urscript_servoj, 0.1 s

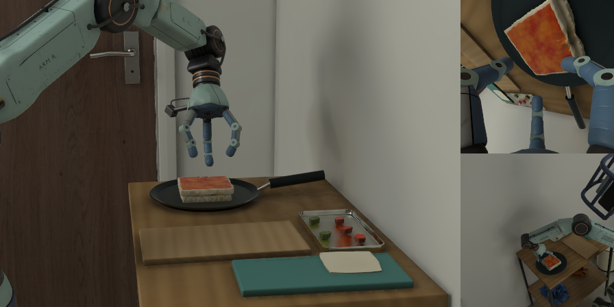R joints -44 45 60 -27 92 26, 433 314 90, -5 -51 -86, 90 34 -26, 69, tips 0 -43 147, 37 22 147, -37 21 146. Torso joints 152. Base. Camera 143 -1168 457, 21 95 -24, 98 -22 0
servoj([-0.7704, 0.7873, 1.0543, -0.4702, 1.6023, 0.4543])
rq_move(130)
set_thumb([0.000, -0.043, 0.147])
set_index([0.037, 0.022, 0.147])
set_middle([-0.037, 0.021, 0.146])
set_torso([0.152])
set_base([0.000, 0.000, 0.0000])

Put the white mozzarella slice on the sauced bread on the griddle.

servoj([-0.6887, 0.7006, 1.1836, -0.4736, 1.5103, 0.4106])
set_middle([-0.037, 0.022, 0.146])
set_base([0.000, 0.000, 0.0001])
